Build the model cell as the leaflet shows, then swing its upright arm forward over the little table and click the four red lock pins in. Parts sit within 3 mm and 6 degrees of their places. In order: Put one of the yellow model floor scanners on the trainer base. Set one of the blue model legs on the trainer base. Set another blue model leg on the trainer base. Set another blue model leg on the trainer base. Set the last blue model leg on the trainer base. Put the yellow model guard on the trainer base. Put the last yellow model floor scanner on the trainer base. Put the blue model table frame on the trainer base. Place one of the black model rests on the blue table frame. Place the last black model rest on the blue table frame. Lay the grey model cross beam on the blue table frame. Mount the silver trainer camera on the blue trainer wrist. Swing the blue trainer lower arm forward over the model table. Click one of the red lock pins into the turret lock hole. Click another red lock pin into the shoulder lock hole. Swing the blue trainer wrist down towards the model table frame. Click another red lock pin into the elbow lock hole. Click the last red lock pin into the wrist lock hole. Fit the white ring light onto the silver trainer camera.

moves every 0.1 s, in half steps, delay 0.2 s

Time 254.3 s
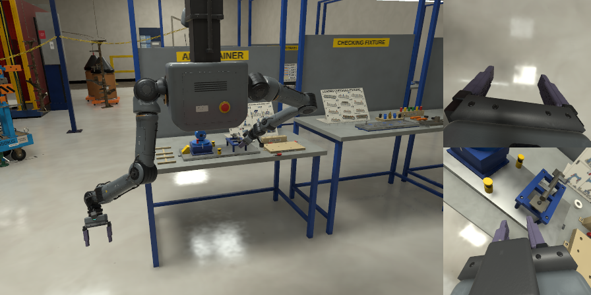C519 R537656728455568558542459581040e611569639 L351722553515591460402508482094e415627544

R611512505484474471500
R611514505484472473500
R611514507484472473500
R609516507484474475500
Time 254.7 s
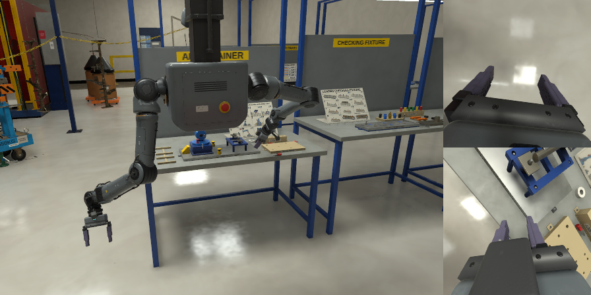C519 R561658729463584540515463592040e612564640 L351722553515591460402508482094e415627544

R609518507484476479500
R607522509484478481500e468508547
R597528510487480485500
R581532514489484489500
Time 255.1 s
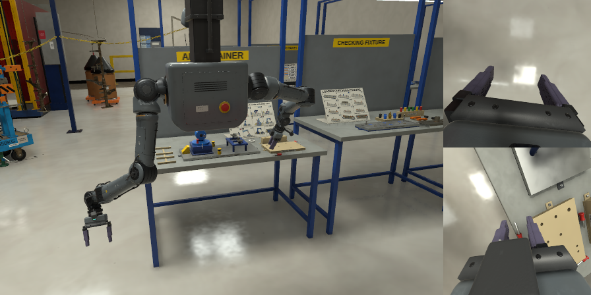C519 R586662731471593523492473596040e607565647 L351722553515591460402508482094e415627544

R551534510493490493500
R523528508498496494500
R510518503
hold
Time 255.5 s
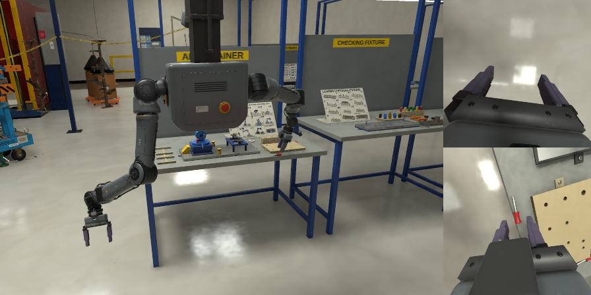C519 R598668733474595516483479596040e597569657 L351722553515591460402508482094e415627543

hold
hold
hold
hold
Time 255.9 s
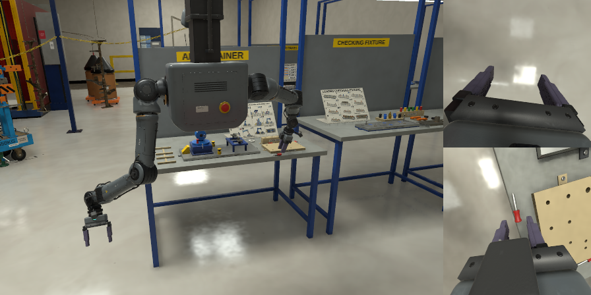C519 R598669734475595516483479596040e597570658 L351722553515591460402508482094e415627544

R500508502
R498516502
R492526505
R493532507500500498500
R493528507
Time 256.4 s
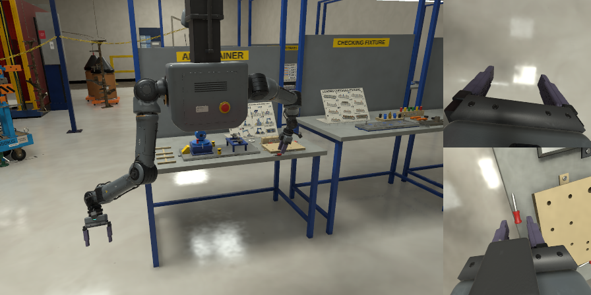C519 R598672734475595516483479596040e594572659 L351722553515591460402508482094e415627544

R496518504
R500510500
hold
hold
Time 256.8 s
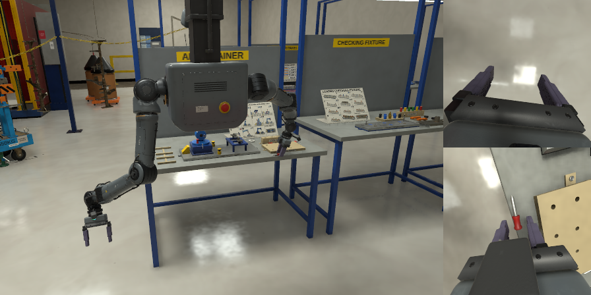C519 R597677735476596516483479596040e590575662 L351722553515591460402508482094e415627544

R500500500500500500460
hold
hold
hold
hold
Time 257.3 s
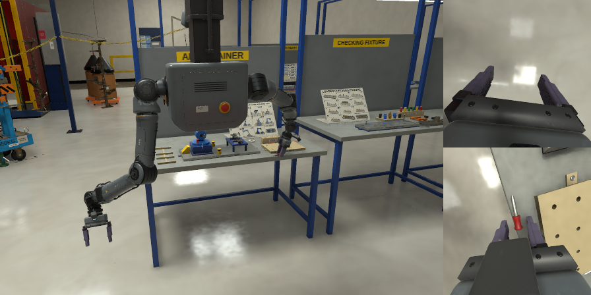C519 R597677735476596516483479596032e590575662 L351722553515591460402508482094e415627544

hold
hold
hold
R500486502
R496472502
